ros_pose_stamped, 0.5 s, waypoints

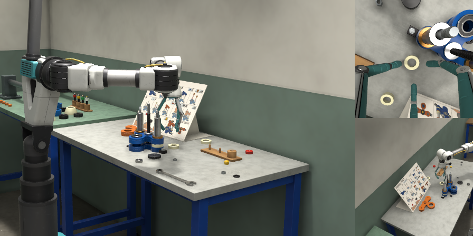R 588 -172 94, 0 0 -100, 3 100 0, 65, tips 0 -39 200, 34 20 199, -34 19 199. Base. Camera -815 -2115 644, 58 79 -21, 81 -59 1
pose: {position: {x: 0.5878, y: -0.1722, z: 0.0942}, orientation: {x: -0.013, y: -1.000, z: 0.000, w: 0.000}}
gripper: {position: 0.0650}
thumb: {thumb_x: 0.0000, thumb_y: -0.0389, thumb_z: 0.1996}
index: {index_x: 0.0337, index_y: 0.0198, index_z: 0.1994}
middle: {middle_x: -0.0335, middle_y: 0.0194, middle_z: 0.1995}
base: {forward: 0.0000, left: 0.0000, turn_left: 0.000}

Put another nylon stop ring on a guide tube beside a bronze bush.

pose: {position: {x: 0.5935, y: -0.1777, z: 0.0141}, orientation: {x: 0.004, y: -1.000, z: -0.001, w: -0.002}}
gripper: {position: 0.0654}
thumb: {thumb_x: 0.0000, thumb_y: -0.0391, thumb_z: 0.1996}
index: {index_x: 0.0340, index_y: 0.0201, index_z: 0.1994}
middle: {middle_x: -0.0336, middle_y: 0.0196, middle_z: 0.1995}
